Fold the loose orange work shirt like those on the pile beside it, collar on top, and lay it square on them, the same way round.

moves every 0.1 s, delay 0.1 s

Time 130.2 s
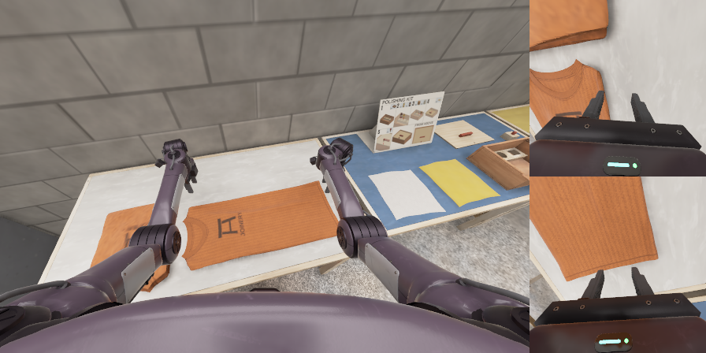C552 R570667361500600491501509600049e557605282 L417668362500599489501511599049e434608279 E500552

R487499486501507500503 L517499494501507500503
R484499483501509500500 L521500493501509501500
R482499482501509499505 L523499493502510501505
R480500481501510499500 L525500493502510501500
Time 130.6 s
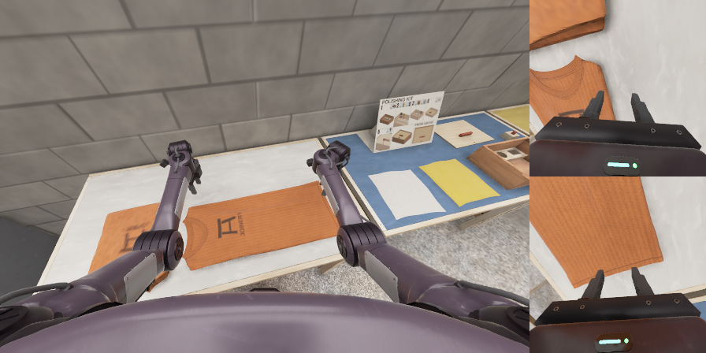C552 R562667355500600492513508599054e557610276 L426668360498600492514508599054e436612274 E500552

R479501479501512500500 L526501493502511501500
R478501478501513500500e502511484 L528501493502512500500
R476501478501513500504e502512481 L530500493502513500504
R475501477501513500500e501511480 L531500493503514501500
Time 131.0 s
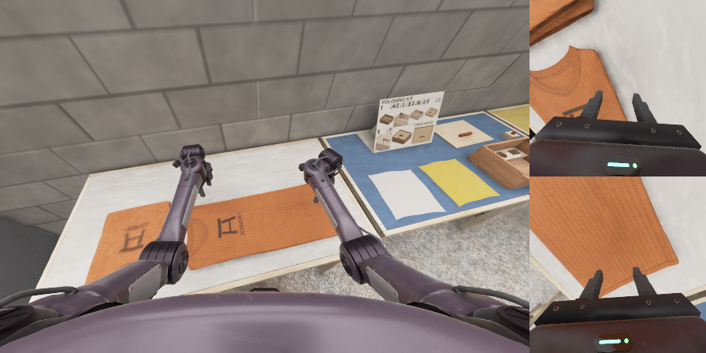C552 R553667347499600494530506595058e559615268 L436668358496600495529506595058e440615269 E500552

R475501476501514500500e500509480 L530501493503514501500
R474502476501515499500e499508481 L531502494503515501500
R474503476502515499505e498508482 L531503496502515501505
R474504476502515500500e498507484 L531503497502515501500
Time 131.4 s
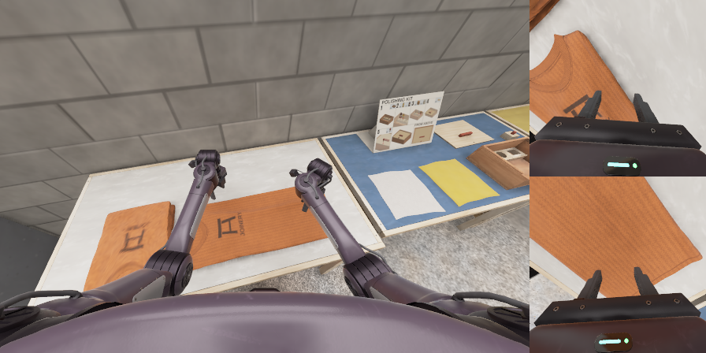C552 R540669336500600497553502585063e560620258 L452669356493600501553503585063e442617265 E500552

R475504476501516500500e498506485 L530503498503516500500
R475504477501516500500e497505484 L530503499503516500500
R475504477502515500503e497504487 L529503500503515501503
R475505478501515500500e497503490 L528504501502515501500
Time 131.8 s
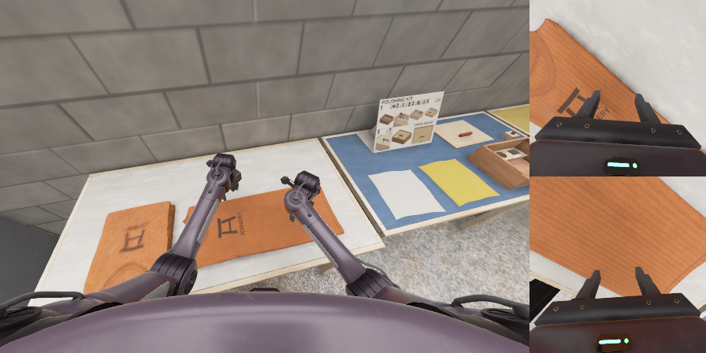C552 R530671327500600500569501572066e561622251 L464671355493600506570501572066e445618264 E500552

R476506478500515500500e495503490 L527505502502515500500
R477508479500514500500e493503489 L526508502501514500500
R479510480500513500500e490503488 L524510502501513500500
R479512481500513500500e488503489 L523511501501513500500
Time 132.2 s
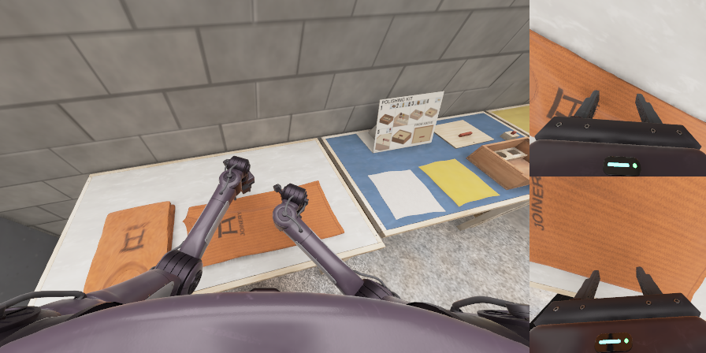C552 R519675317500600500585500553066e559623246 L477675357494599510585500552066e448617266 E500552

R480512482500513500503 L522512501501513500503
R482513482500512500500 L520513502501512501500
R484513484500511500500 L518513502501511501500
R485512486500511501500 L517512502501511500500
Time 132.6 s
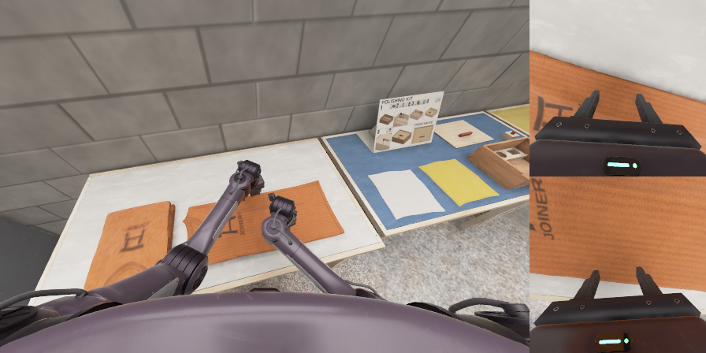C552 R511680310500600500593500538066e553624242 L485680358495599511593501538066e452615269 E500552

R486511487500510501500 L516511502501510499500
R488510488500508500500 L513510502501508500500
R491508490500507500500 L510508501501507500500
R495505494500504500500 L506504500
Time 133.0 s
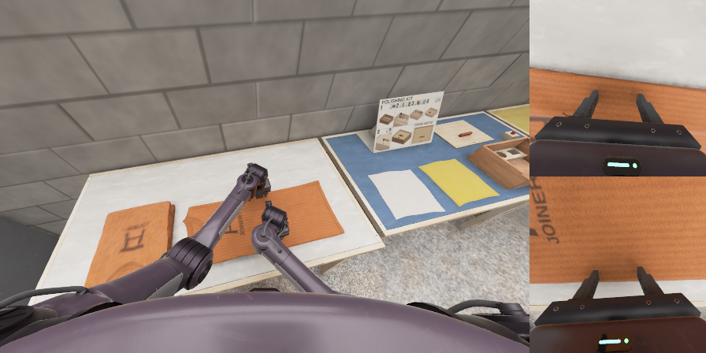C552 R505685305500600500597500524069e546624237 L492685359496599513597500524069e454613272 E500552

R498501498
hold
L500499499
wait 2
R500500500
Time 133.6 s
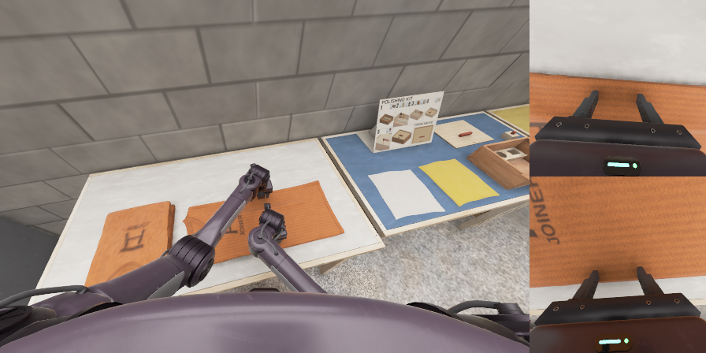C552 R504686305500600500598500522069e545624236 L493686359497599514598500522069e455612272 E500552

R500500501 L499500500
hold
hold
hold
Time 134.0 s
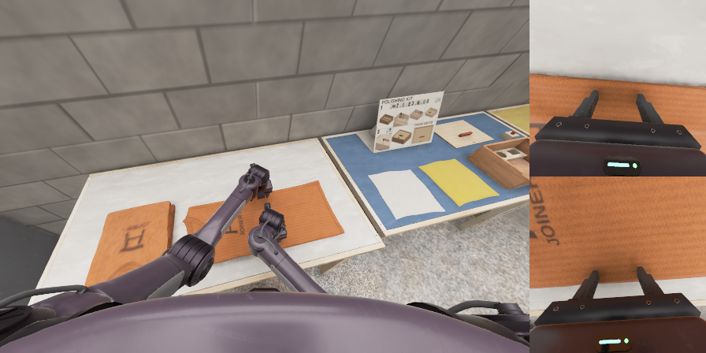C552 R504686305500600500598500522069e544624236 L492686360497599514598500522069e455612272 E500552

R500500499
R500502499 L499500499
R500503499 L499501499
R500503499 L500501499
R500502499 L500501499
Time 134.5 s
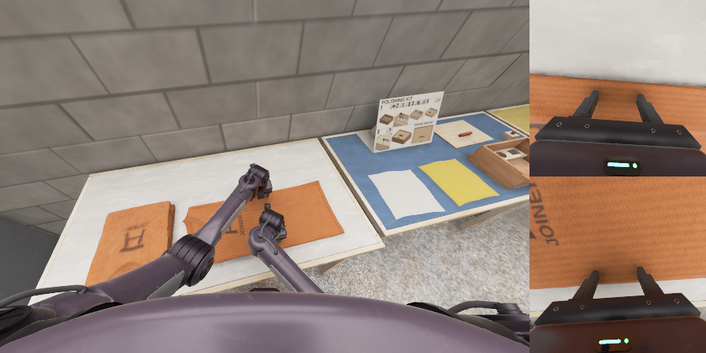C552 R504688305500600500598500522069e543624235 L492687360497599513598500522069e455612273 E500552

R500501499 L500501499
R500501499
L500500499
R500501499 L500501500
